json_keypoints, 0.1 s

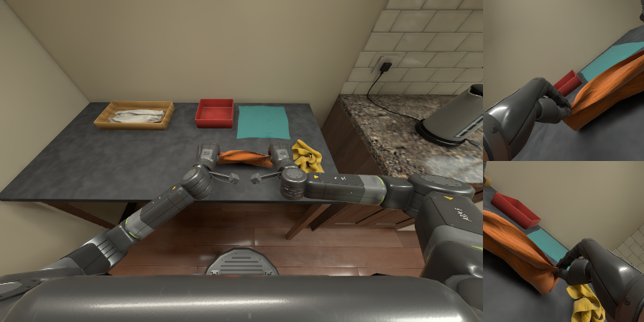R 481 -122 91, 55 0 -84, 84 6 55, 0, tips 15 38 125, 22 50 126, 8 53 127, -13 47 122, -27 49 110. L 483 101 90, 55 0 -84, -83 7 -55, 0, tips 16 -39 125, 22 -48 125, 8 -51 126, -13 -47 122, -28 -49 109. Base. Head 0 53. Camera 67 0 593, 60 0 -80, 0 -100 0
{"right": {"points": [415.8, -122.4, 191.3, 473.0, -123.0, 85.3, 489.8, -121.8, 96.2], "thumb": [14.9, 38.2, 124.9], "index": [22.1, 50.5, 125.7], "middle": [7.8, 52.6, 126.5], "ring": [-12.7, 46.9, 121.7], "little": [-27.3, 49.0, 109.6]}, "left": {"points": [417.3, 100.7, 190.1, 474.8, 101.8, 84.3, 491.5, 100.3, 95.3], "thumb": [15.9, -39.1, 125.1], "index": [22.0, -48.4, 125.1], "middle": [7.7, -50.6, 126.5], "ring": [-12.6, -47.3, 122.1], "little": [-28.0, -48.8, 109.5]}, "base": [0.0, 0.0, 0.000], "head": [0.000, 0.918]}

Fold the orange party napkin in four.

{"right": {"points": [401.4, -122.6, 181.3, 461.2, -123.3, 76.8, 478.1, -122.0, 88.5], "thumb": [20.2, 75.5, 105.3], "index": [18.1, 28.0, 114.6], "middle": [5.3, 39.9, 119.7], "ring": [-12.7, 47.4, 121.8], "little": [-27.2, 49.0, 109.6]}, "left": {"points": [403.1, 100.9, 180.3, 463.3, 102.0, 76.0, 479.6, 100.5, 87.4], "thumb": [19.4, -76.5, 105.6], "index": [18.2, -29.1, 115.3], "middle": [5.1, -38.8, 119.9], "little": [-27.9, -48.8, 109.5]}}
